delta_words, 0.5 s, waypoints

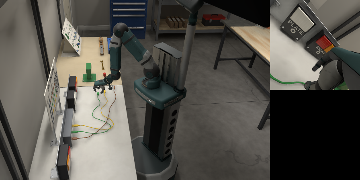R -241 1175 1562, -12 98 16, -97 -15 19, 19, tips 15 23 124, 15 71 125, 6 43 74. Base. Camera 1256, 2 59 81, 100 -4 0

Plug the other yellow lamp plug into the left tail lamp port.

R right 39 down 38 away 97 tipaway 28 ccw 15 tipright 9 open 1t500500500i500501500m500500500 B500500500
